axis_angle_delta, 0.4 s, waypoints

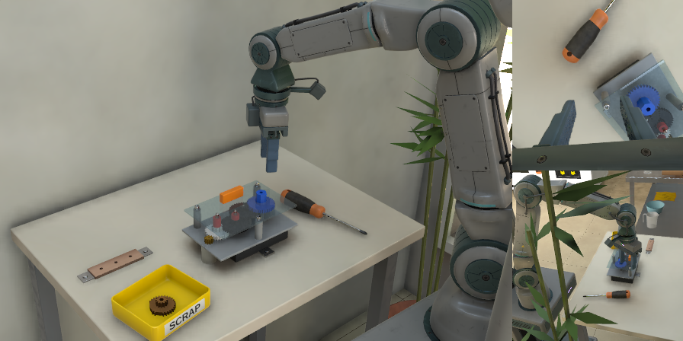R 485 128 984, -1 1 -100, -88 48 1, 52. Camera -422 875 1617, 68 -54 -49, -61 -79 2

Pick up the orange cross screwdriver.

position: -0.2 -5.1 -2.2; rotation: 0.00 0.01 -1.00 25.9
